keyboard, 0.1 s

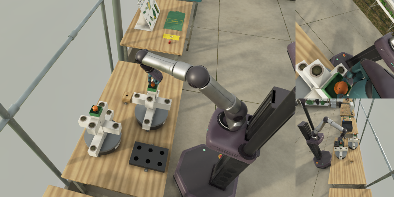R 55 964 905, -21 98 0, 98 21 2, 13, tips 13 27 124, 16 65 125, 6 45 63, -10 42 56, -22 41 51. Base. Camera 1359, 2 78 63, 100 -2 0

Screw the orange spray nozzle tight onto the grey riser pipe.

> e3 x13
